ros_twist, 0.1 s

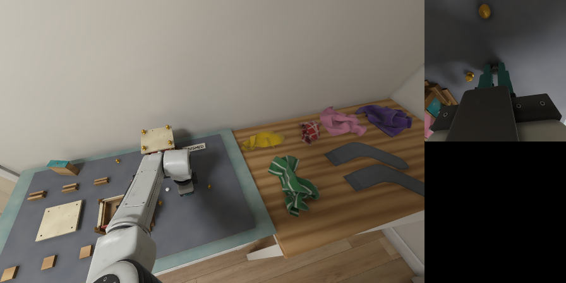R 775 209 29, 0 0 -100, -100 0 0, 13. Base. Camera 514 176 680, 58 -15 -80, -26 -97 0

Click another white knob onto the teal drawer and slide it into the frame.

twist: {linear: {x: 0.000, y: -0.002, z: 0.070}, angular: {x: 0.00, y: 0.00, z: 0.00}}
gripper: {position: 0.000}
cmd_vel: {linear: {x: 0.000, y: 0.000}, angular: {z: 0.00}}
